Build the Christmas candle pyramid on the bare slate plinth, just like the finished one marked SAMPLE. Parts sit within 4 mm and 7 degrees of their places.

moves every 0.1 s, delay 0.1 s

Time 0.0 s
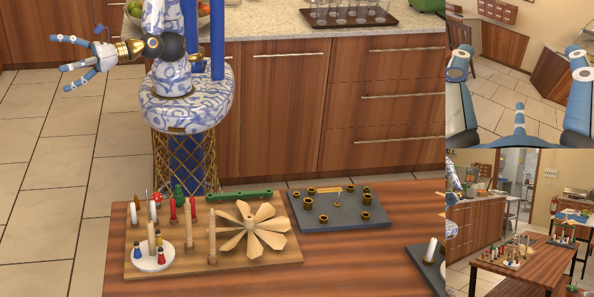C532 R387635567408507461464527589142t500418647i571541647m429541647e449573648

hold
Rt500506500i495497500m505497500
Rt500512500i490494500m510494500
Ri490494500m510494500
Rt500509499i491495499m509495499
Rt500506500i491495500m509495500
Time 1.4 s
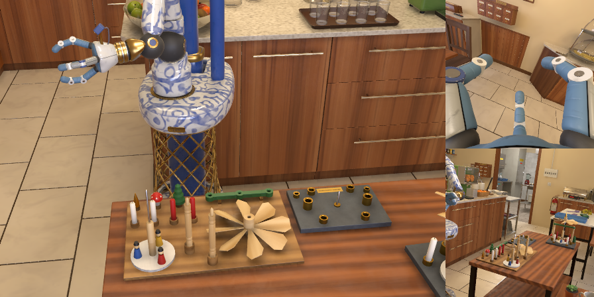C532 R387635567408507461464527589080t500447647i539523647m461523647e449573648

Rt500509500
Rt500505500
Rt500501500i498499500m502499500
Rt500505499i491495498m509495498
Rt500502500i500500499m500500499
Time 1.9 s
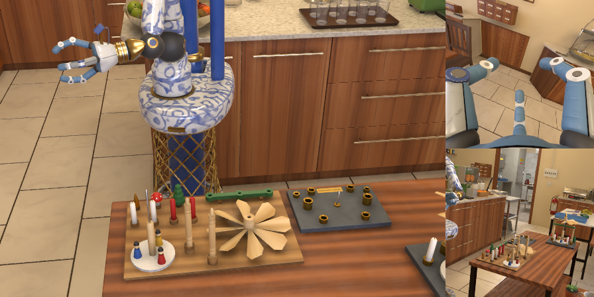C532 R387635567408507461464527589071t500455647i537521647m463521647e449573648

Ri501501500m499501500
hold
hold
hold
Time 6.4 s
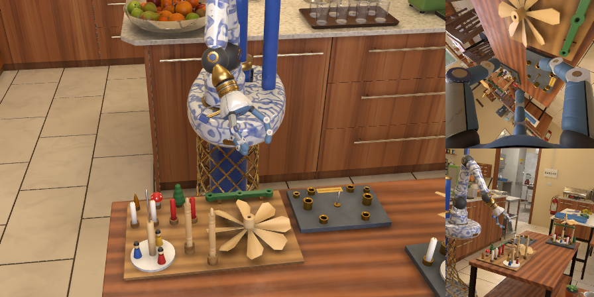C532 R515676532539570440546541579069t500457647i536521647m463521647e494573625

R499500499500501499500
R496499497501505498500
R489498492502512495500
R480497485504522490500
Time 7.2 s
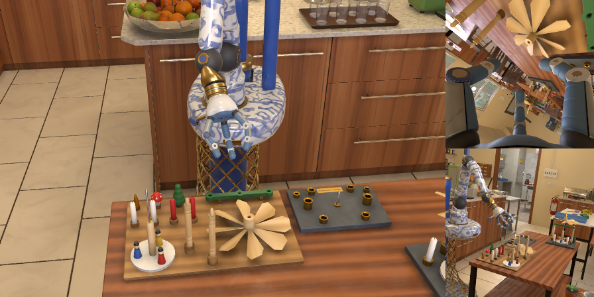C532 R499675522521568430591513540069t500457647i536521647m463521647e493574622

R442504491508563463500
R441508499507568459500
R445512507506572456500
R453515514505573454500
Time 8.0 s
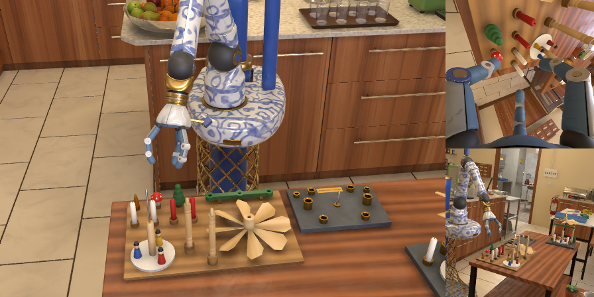C532 R459686527488586451458451424069t500457647i536521647m463521647e483577616

R504508508503556460500
R507503503502548464500
R509500499502540469500
R508498497502532475500
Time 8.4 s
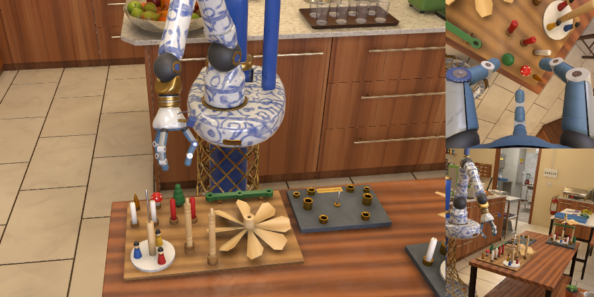C532 R462689530505591459401498484069t500457647i536521647m463521647e479578613

R506498497502523482500
R504498498501513489500
R502499499500505495500
R500500500
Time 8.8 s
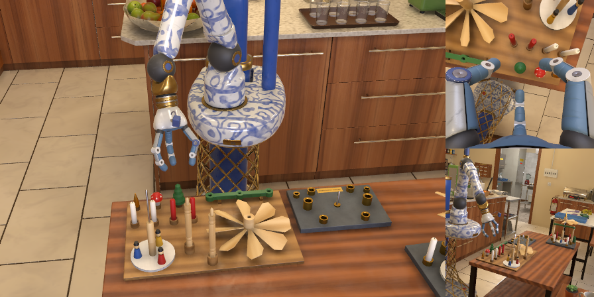C532 R464688529515590459403522514069t500457647i536521647m463521647e477579612

hold
hold
R500505499502500501500t500502500i499499500m501499500
R500510498505500502500t500505500i496497500m504497500
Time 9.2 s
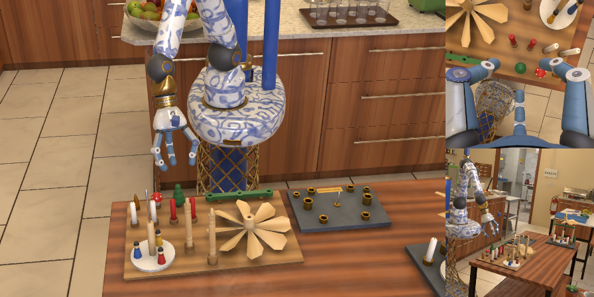C532 R464689529515590459403522514069t500458647i536521647m463521647e477579612

R500516497508500503500t500505500
R501520497511500504500t500505500i496497500m504497500
R501522497512500505500t500505500i496498500m504498500
R500524497513500505500t500505500i495498500m505498500
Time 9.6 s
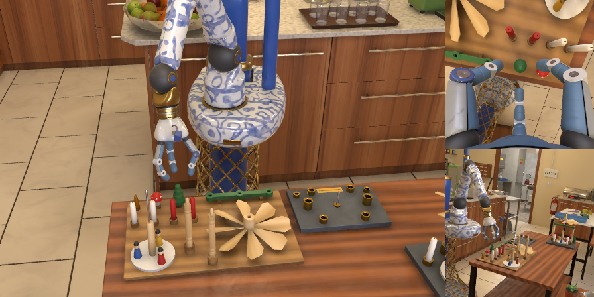C532 R465696528511595471403516516059t500463647i533519647m467519647e477582605

R500525498513500505500t500505500i495498500m505498500
R500525498511500505500t500505500i496498500m504498500
R500524499507500504500t500505500i496497500m504497500
R500522500504500502500t500505500i496497500m504497500
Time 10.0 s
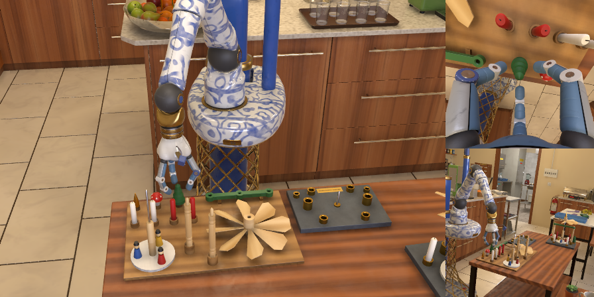C532 R464708527504599488402506518047t500469647i528516647m472516647e480588592

R500517500502500501500t500505500i496497500m504497500
R500512500t500505500i496498500m504498500
R500506500t500505500i496498500m504498500
R500502501t500505500i496498500m504498500
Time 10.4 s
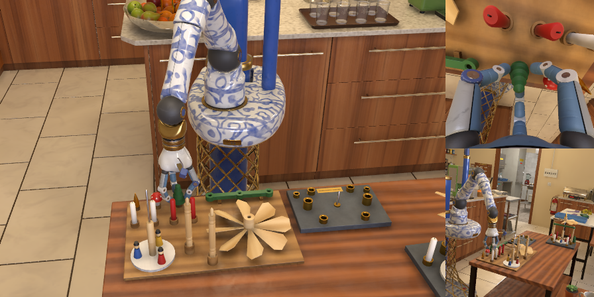C532 R464714527502600491402504518036t500475647i523513647m477513647e480593586

Rt500505500i496498500m504498500
R500500500t500505500i496497500m504497500
Rt500505500i496497500m504497500
Rt500503500i495497500m505497500
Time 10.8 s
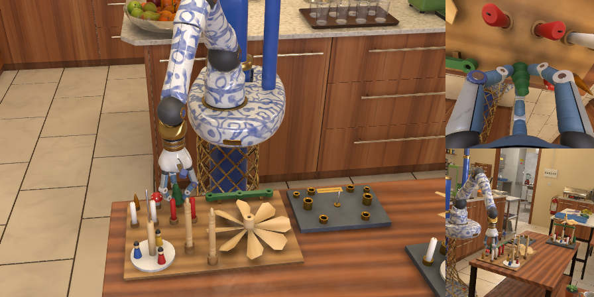C532 R464715527502600491402504518026t500481647i519511647m481511647e480593586

R500499500t500504498i495497498m505497498
R500494500t500510495i487493493m513493493
R501488500t500516491i480489488m520489488
R505480501500498500500t500517492i480489488m520489488
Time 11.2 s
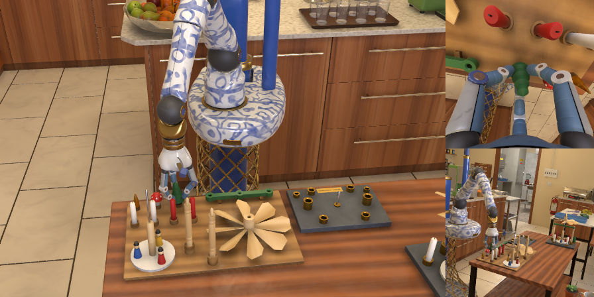C532 R464713527502600491402504518023t500482647i518510647m482510647e481592587

R512476502499497500500t500516492
R527478503496495500500
R541483504492493500500
R550489506490491500500
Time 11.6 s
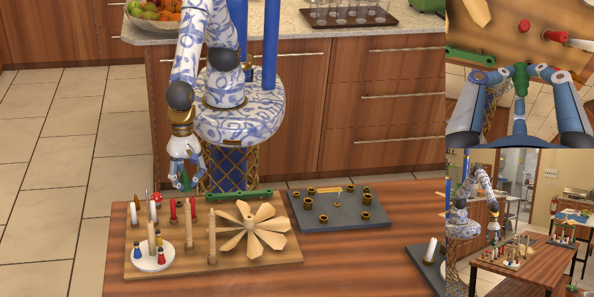C532 R473704528503599486401505512022t500483646i517510646m483510646e484587593

R554494507488490499500
R555497507488489499500
R555498506489488499500
R555498506492488499500
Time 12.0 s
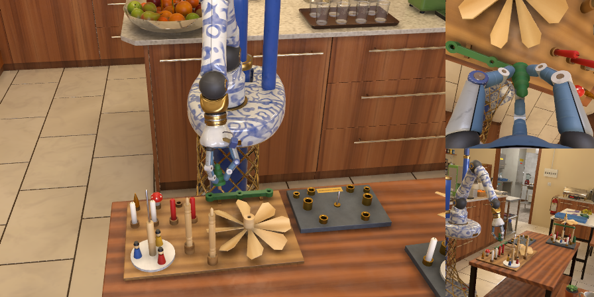C532 R496701531507595470400506495022t500483646i517510646m483510646e492581602

R555499506495488499500
R555499505497488500500
R555499505499487500500
R555499505499487500500
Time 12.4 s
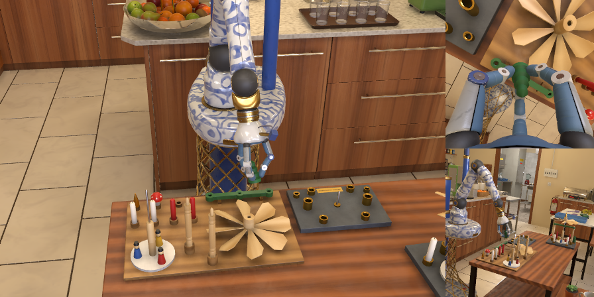C532 R521701533513593465403505477022t500483646i517510646m483510646e499579605

R555499505500487500500
R555499505501487500500
R555500505502487501500
R555499504505487503500e521509490
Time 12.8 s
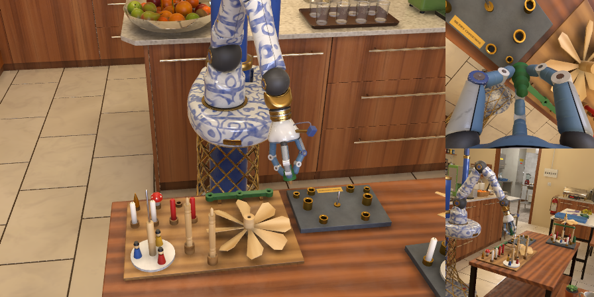C532 R545700536519593469409504458022t500483646i517510646m483510646e509581604

R556499504508488504500
R556499503510489506500
R556500504511489508500
R556501504510490508500
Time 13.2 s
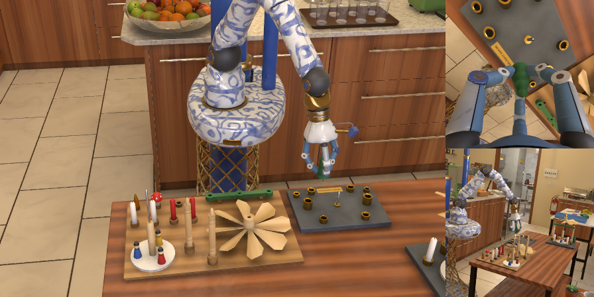C532 R573700539513598486419503442022t500483646i517510646m483510646e524588597

R555503504509491508500
R551505504507493507500
R544507503504494504500
R531506503502496502500
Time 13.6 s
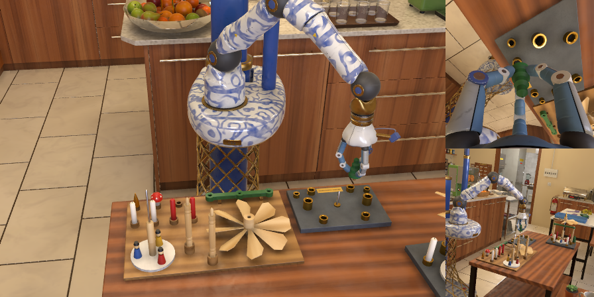C532 R594703542503600498426501433022t500483646i517510646m483510646e539602591

R518505502
R508502500
R502501500500499499500
hold
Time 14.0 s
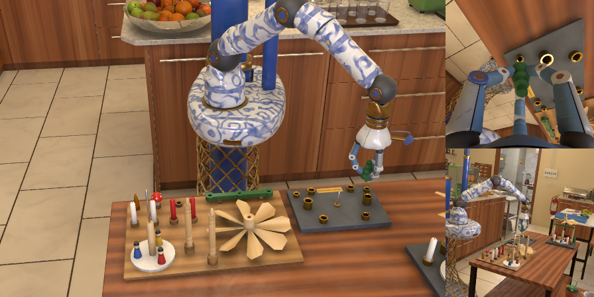C532 R599704542503600499427501432022t500483646i517510646m483510646e543605591

hold
R502503500498500501500
R504507500497500503500
R504510500
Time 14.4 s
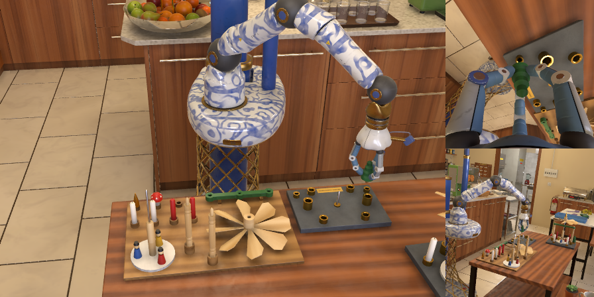C532 R600705542502600497427500431022t500483646i517510646m483510646e543605591

R502512500498500501500
R501511500t500514493i481488489m519488488
R501509500
R500508500
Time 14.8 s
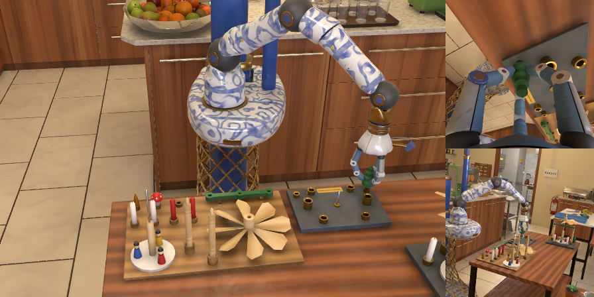C532 R601710542500600495427497432022t500483646i517510646m483510646e546608591

R499507500
R500506500
R500504500
hold
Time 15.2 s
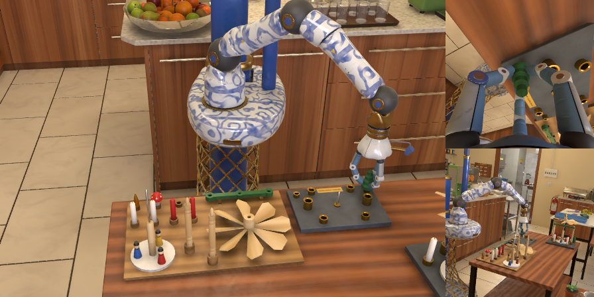C532 R601713542500600495427497432022t500483646i517510646m483510646e547609591

hold
R500500500t500508497i490494495m510494495
R500499500t500499500i499500500m501500500
Ri501500500m499500500
Rt500499500i501501500m499501500
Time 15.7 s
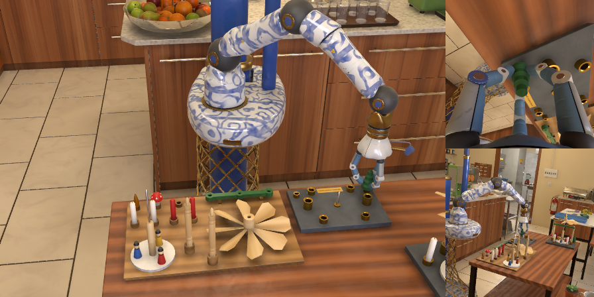C532 R601713542500600495427497432024t500481647i518510647m482510647e547609591

Rt500498500i502501500m498501500
Rt500498500m498501500
Rt500492500i506503500m494504500
Ri504503500m495503500
